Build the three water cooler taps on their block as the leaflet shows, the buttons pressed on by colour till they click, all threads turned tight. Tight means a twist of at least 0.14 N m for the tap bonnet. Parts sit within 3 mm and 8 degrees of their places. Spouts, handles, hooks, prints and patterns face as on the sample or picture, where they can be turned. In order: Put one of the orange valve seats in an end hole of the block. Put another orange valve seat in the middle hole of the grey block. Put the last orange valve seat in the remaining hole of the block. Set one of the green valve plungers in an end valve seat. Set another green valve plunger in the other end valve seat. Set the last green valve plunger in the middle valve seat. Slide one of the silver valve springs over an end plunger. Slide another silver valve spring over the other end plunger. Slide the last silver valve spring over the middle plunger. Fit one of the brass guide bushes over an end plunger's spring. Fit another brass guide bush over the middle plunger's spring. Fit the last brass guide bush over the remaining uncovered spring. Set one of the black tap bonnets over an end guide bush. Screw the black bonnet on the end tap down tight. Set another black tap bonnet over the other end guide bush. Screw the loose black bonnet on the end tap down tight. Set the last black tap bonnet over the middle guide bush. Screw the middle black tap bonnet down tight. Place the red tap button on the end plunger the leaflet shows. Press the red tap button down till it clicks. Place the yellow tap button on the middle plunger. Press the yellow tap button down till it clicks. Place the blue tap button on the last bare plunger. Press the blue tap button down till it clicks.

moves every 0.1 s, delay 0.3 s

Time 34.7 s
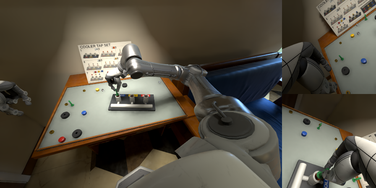C544 R467595355500600500404500527000t517540634i518559636m507549568r489546560e575573359 L394572304500600500525500403017t515473634i517425636m507453580r489456571e357525204

R501506500t501511496
R501507500t501511496
R501507499t501511497
Rt501511497
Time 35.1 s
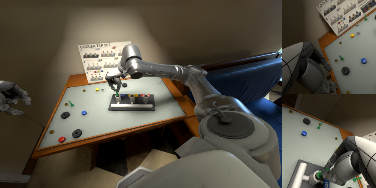C544 R467596356500600499404500527000t517540634i518559636m507549568r489546560e575574358 L394572304500600500525500403017t515473634i517425636m507453580r489456571e357525204

Rt501511497
Rt501511496
Rt501511496
Rt500511496
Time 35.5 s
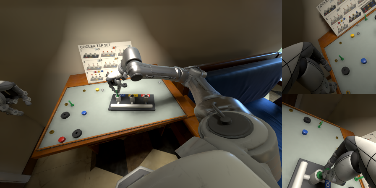C544 R467598356500600499404500527000t517540634i518559636m507549568r489546560e575575358 L394572304500600500525500403017t515473634i517425636m507453580r489456571e357525204

R500498500t500511497
R500497500t500511497
R501499499t500511497
R501501499t501512496
Rt501512496
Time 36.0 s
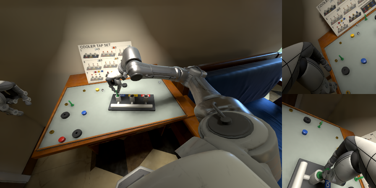C544 R466598356500600499404500527000t517540634i518559636m507549568r489546560e575575358 L394572304500600500525500403017t515473634i517425636m507453580r489456571e357525204

R501500500t501512496
Rt500511496
Rt500511496
R501501499t500511496
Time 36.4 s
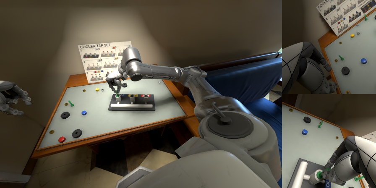C544 R466598356500600499404500527000t517540634i518559636m507549568r489546560e575575358 L394572304500600500525500403017t515473634i517425636m507453580r489456571e357525204

R501506499t500511496
R501511499t500509498i501491497
R501511499t500503499i500497499
R501508499t500499500i500501500
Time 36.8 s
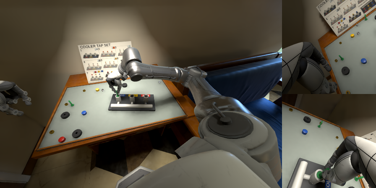C544 R467599356500600499404500527000t517540634i518559636m507549568r489546560e575576358 L394572304500600500525500403017t515473634i517425636m507453580r489456571e357525204

R501504499
Ri500501500
Rt500499500i500501500
Rt500497500i500503500
